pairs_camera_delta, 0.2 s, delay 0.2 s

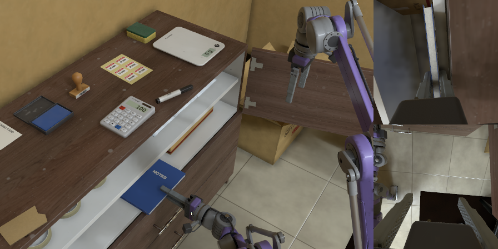R 326 -100 1299, -3 73 68, 57 -55 61, 80. L -77 227 1478, -82 -41 40, -3 73 68, 13. Camera 1681, 3 -73 -68

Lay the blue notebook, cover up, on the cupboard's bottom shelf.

R: position x=+0 y=+0 z=+0 | L: position x=+0 y=+1 z=+1 rotation rx=+0.3 ry=+0.0 rz=+0.1 grip=+12
